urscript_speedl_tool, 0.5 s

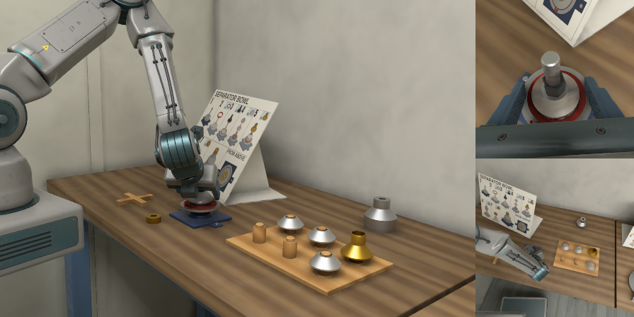R -80 339 1114, 14 63 76, 99 -2 -17, 70. Base. Camera 1201, 1 22 98, 100 -3 0

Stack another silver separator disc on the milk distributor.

speedl(in_tool([-0.013, 0.038, -0.094, -0.06, -0.01, 0.07]), a=5)
rq_move(92)
set_base([0.000, 0.000, 0.000])
